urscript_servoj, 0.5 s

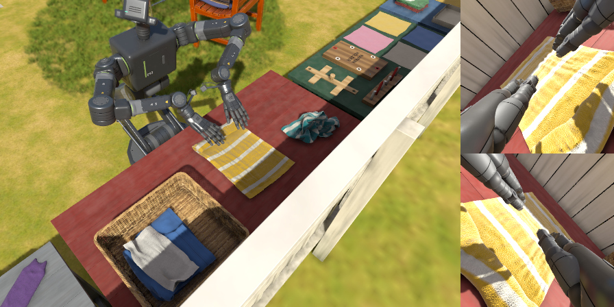R joints 112 37 -105 111 56 -61 70, 554 -83 857, 9 0 -100, 96 28 8, 29, tips 55 104 74, 27 143 97, 4 153 102, -17 145 97, -40 123 85. L joints 120 35 -115 110 59 -54 73, 561 88 857, 9 0 -100, -96 28 -8, 29, tips 56 -104 74, 27 -143 97, 4 -153 102, -18 -145 97, -40 -123 85. Torso joints 173. Base. Camera 1288 -697 1951, -42 45 -79, 72 69 2
servoj([1.9611, 0.6464, -1.8278, 1.9382, 0.9837, -1.0617, 1.2155]) # right
rq_move(177) # right
set_thumb([0.055, 0.104, 0.074]) # right
set_index([0.027, 0.143, 0.097]) # right
set_middle([0.004, 0.153, 0.102]) # right
set_ring([-0.017, 0.145, 0.097]) # right
set_little([-0.040, 0.123, 0.085]) # right
servoj([2.0987, 0.6055, -2.0059, 1.9128, 1.0292, -0.9442, 1.2750]) # left
rq_move(177) # left
set_thumb([0.056, -0.104, 0.074]) # left
set_index([0.027, -0.143, 0.097]) # left
set_middle([0.004, -0.153, 0.102]) # left
set_ring([-0.018, -0.145, 0.097]) # left
set_little([-0.040, -0.123, 0.085]) # left
set_torso([0.173])
set_base([0.000, 0.000, 0.0000])

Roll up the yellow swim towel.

servoj([1.9602, 0.6468, -1.8276, 1.9377, 0.9832, -1.0606, 1.2162]) # right
set_middle([0.004, 0.154, 0.102]) # right
servoj([2.0984, 0.6057, -2.0060, 1.9127, 1.0279, -0.9441, 1.2756]) # left
rq_move(0) # left
set_thumb([0.020, 0.011, 0.124]) # left
set_index([0.022, -0.108, 0.123]) # left
set_middle([0.004, -0.107, 0.126]) # left
set_ring([-0.013, -0.107, 0.122]) # left
set_little([-0.029, -0.108, 0.100]) # left
set_base([0.000, 0.000, -0.0002])
